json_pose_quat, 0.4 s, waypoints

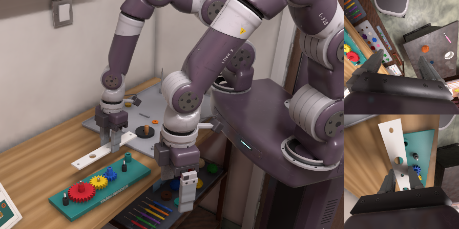R 434 -230 98, 9 4 -100, -50 87 -1, 36. L 378 169 233, 0 0 -100, 0 100 0, 94. Base. Camera 623 717 743, -33 -81 -48, -93 36 5
{"right": {"position": [0.434, -0.230, 0.098], "rotation": [0.047, -0.258, 0.965, 0.009], "gripper": 0.036}, "left": {"position": [0.378, 0.169, 0.233], "rotation": [0.001, 0.000, -1.000, -0.001], "gripper": 0.094}, "base": [0.000, 0.000, 0.000]}

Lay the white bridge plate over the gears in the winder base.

{"right": {"position": [0.476, -0.158, 0.093], "rotation": [0.048, -0.231, 0.972, 0.012], "gripper": 0.023}, "left": {"rotation": [0.001, 0.000, -1.000, 0.000]}}
